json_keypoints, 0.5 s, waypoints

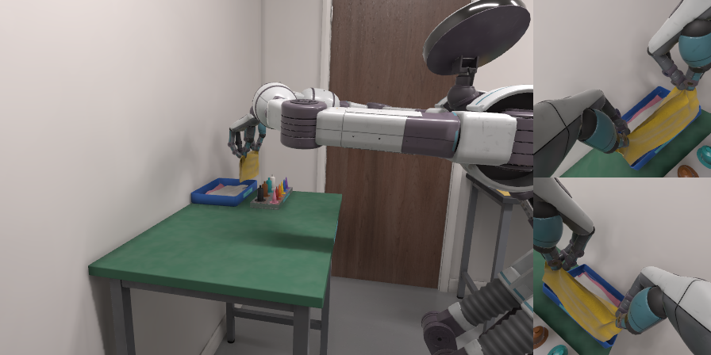R 874 -418 211, 4 1 -100, 98 18 4, 0, tips 19 45 154, 27 57 153, 6 61 155. L 872 -238 209, 5 0 -100, -98 17 -5, 0, tips 22 -50 154, 32 -66 156, 6 -63 154. Base. Camera 428 1098 413, 24 -95 -21, -97 -25 0
{"right": {"points": [869.1, -419.3, 331.1, 864.5, -420.1, 210.8, 884.2, -416.6, 211.7], "thumb": [19.2, 45.4, 154.2], "index": [26.6, 57.3, 152.8], "middle": [5.9, 60.9, 155.0]}, "left": {"points": [866.2, -238.0, 329.3, 862.0, -236.7, 208.9, 881.7, -240.1, 209.9], "thumb": [22.0, -50.1, 154.1], "index": [32.3, -66.2, 155.7], "middle": [5.7, -62.8, 153.8]}, "base": [0.0, 0.0, 0.000]}

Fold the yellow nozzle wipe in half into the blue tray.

{"right": {"points": [838.3, -419.9, 324.8, 829.3, -421.3, 204.7, 849.0, -417.8, 204.9], "thumb": [24.4, 74.1, 143.6], "index": [29.0, 44.3, 147.4], "middle": [6.8, 53.4, 151.1]}, "left": {"points": [836.1, -237.4, 323.4, 827.4, -236.3, 203.3, 847.5, -239.7, 203.5], "thumb": [24.0, -77.5, 143.2], "index": [29.0, -46.3, 147.3], "middle": [6.3, -56.4, 150.4]}, "base": [0.2, 0.0, 0.000]}
